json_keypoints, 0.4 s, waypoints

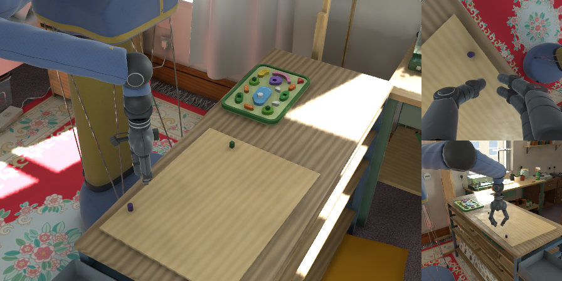R 576 -490 87, 0 1 -100, -80 60 1, 22, tips 0 -23 177, 15 21 178, -15 22 178. Base. Camera 1455 -1329 1185, -47 62 -63, 79 61 1
{"arm": {"points": [576.6, -491.1, 207.4, 593.1, -503.0, 87.2, 559.2, -477.9, 87.5], "thumb": [0.0, -23.3, 176.8], "index": [15.2, 21.0, 177.9], "middle": [-15.2, 21.8, 177.9]}, "base": [0.0, 0.0, 0.000]}

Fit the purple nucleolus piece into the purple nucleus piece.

{"arm": {"points": [584.6, -568.8, 199.5, 600.5, -583.7, 79.7, 568.8, -555.9, 79.4], "thumb": [0.0, -23.4, 176.9], "index": [15.2, 21.3, 178.0], "middle": [-15.2, 21.6, 177.9]}, "base": [0.0, -0.1, 0.000]}
